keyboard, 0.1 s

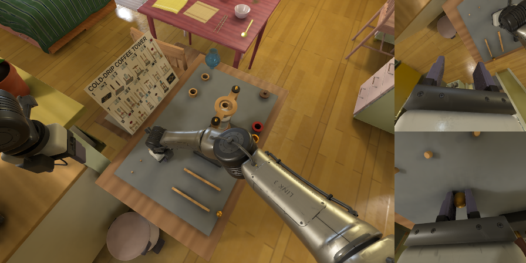R -140 811 290, 1 100 0, 64 -1 77, 23. L -301 421 143, 0 100 0, 96 0 28, 61. Base. Head -15 63. Camera 837, 0 89 45, 100 0 0

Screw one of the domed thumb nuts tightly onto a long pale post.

R> d1 r15 x8
